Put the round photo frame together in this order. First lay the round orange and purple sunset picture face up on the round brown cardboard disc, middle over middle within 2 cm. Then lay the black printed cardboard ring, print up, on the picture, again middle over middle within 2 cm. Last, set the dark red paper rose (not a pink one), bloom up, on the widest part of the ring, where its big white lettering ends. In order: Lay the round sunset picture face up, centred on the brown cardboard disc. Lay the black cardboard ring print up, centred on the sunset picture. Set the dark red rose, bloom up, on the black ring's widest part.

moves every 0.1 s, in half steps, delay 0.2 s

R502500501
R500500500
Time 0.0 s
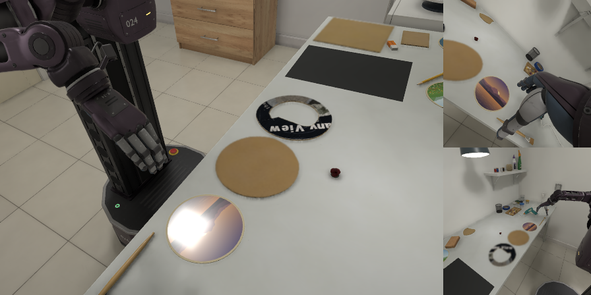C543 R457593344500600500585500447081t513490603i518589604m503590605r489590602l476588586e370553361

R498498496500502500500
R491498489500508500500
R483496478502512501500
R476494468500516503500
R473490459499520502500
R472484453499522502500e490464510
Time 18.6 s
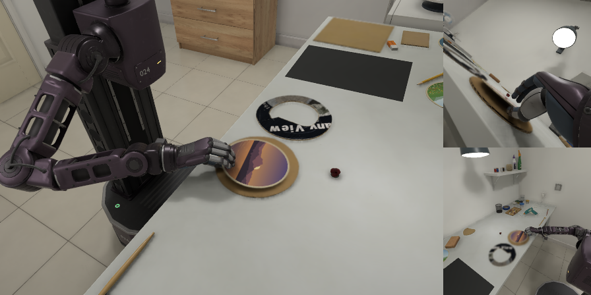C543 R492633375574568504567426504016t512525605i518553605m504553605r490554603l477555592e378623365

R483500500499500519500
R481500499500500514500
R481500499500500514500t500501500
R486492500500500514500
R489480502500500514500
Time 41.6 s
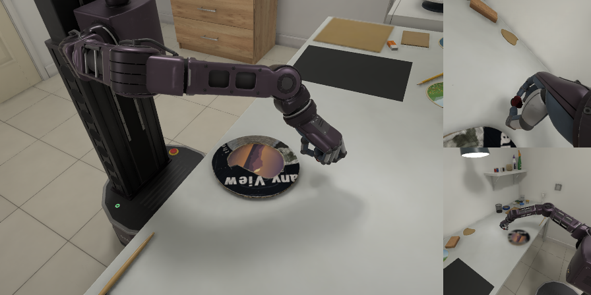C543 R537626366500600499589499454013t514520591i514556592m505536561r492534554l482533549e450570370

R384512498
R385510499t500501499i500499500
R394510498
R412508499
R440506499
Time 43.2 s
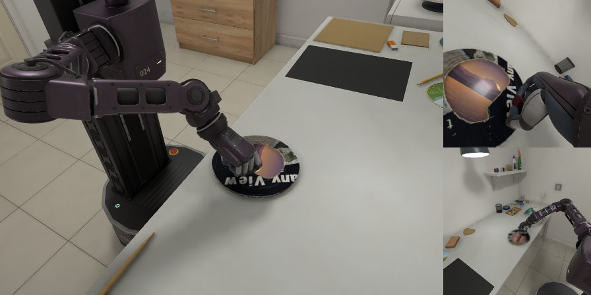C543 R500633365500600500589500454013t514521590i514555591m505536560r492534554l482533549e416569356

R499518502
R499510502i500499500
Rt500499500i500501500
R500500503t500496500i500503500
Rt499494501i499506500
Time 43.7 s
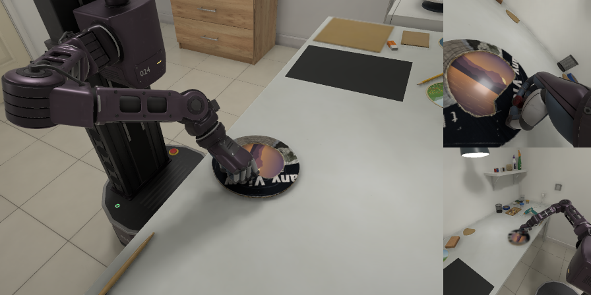C543 R499637365500600500589500454013t514521590i514555592m505536560r492534554l482533549e417571355

Rt498489501i498513500m500500501r500500501l500500501
Rt498492501
Rt499495500i499507500
Rm500500501r500500501l500499501
Rt501500500
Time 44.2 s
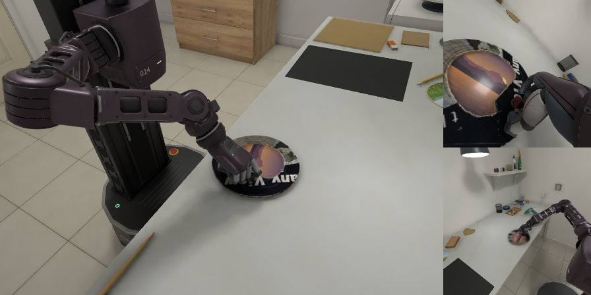C543 R499637365500600500589500454029t512510591i513568592m505536561r492534555l482533549e417571355

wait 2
R499490502
R499480502
R500462503
R498446503
R490420507
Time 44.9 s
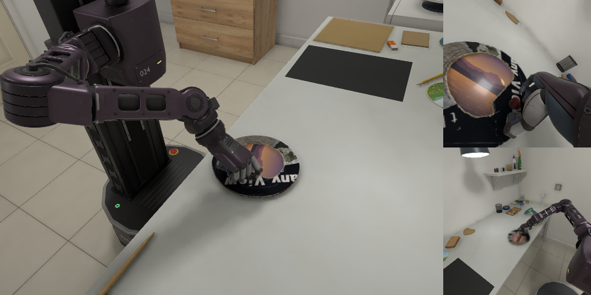C543 R499634365500600500589500454030t513510591i513569592m505536562r492534556l482532550e416570356

R478404514
R463402521e456458510
R455416525
R462438522
R474460516
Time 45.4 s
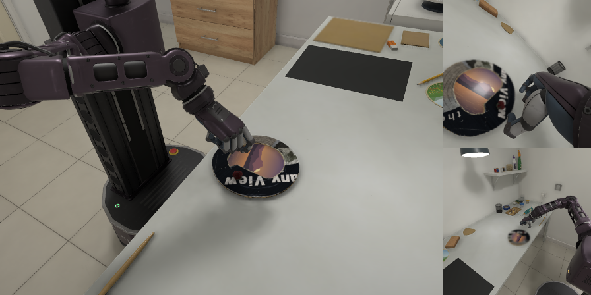C543 R492612369501600500589499454030t513510591i513569592m505536562r492534556l482532550e407561358

R489480509
hold
hold
hold
hold
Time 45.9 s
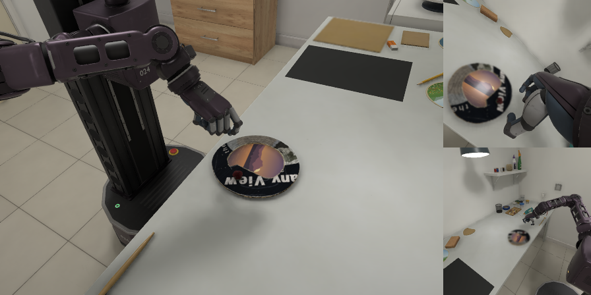C543 R489607370500600500589500454030t513510591i513569592m505536562r492534556l482532550e404560358

hold
hold
hold
hold
hold
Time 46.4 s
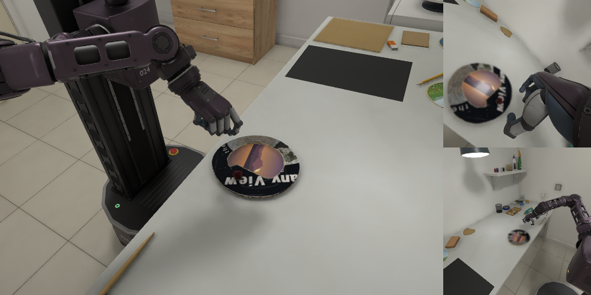C543 R489607370500600500589500454030t513510591i513569592m505536562r492534556l482532550e404560358

hold
hold
hold
hold
hold
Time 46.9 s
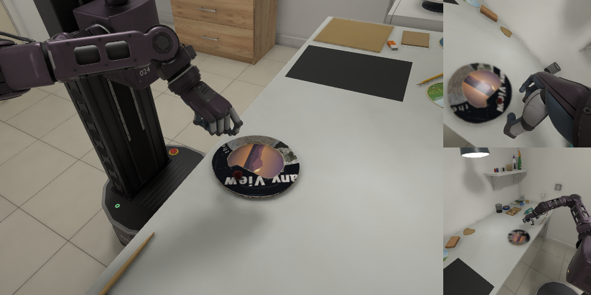C543 R489607370500600500589500454030t513510591i513569592m505536562r492534556l482532550e404560358

done
